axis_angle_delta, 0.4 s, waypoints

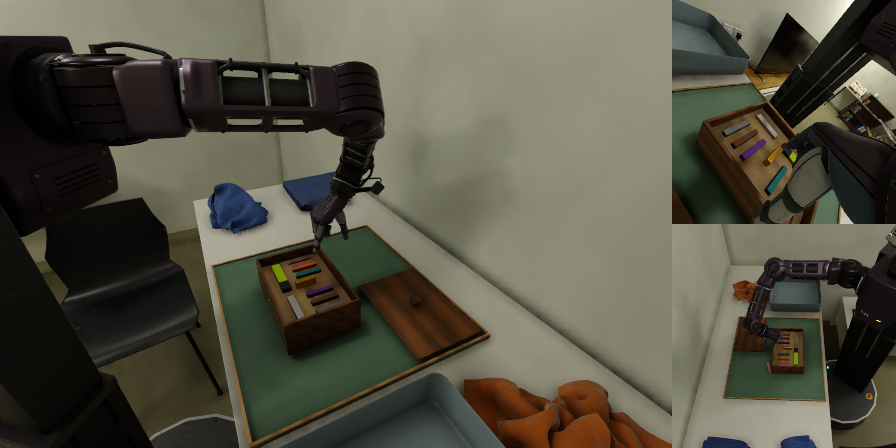R 344 -355 159, -2 -3 -100, -80 60 0, 56, tips 12 -8 104, 13 85 105, 5 36 62, -8 34 55, -18 33 50. Base. Camera -273 -538 573, 84 23 -49, 25 -97 -3

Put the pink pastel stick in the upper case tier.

position: 2.4 0.8 -0.1; rotation: -0.10 0.11 -0.99 26.7; gripper: 5.6; thumb: 0.0 0.0 0.0; index: 0.0 0.2 -0.1; middle: 0.0 0.0 0.0; ring: 0.0 0.0 -0.1; little: 0.0 0.0 0.0
base: 0.0 0.0 0.0
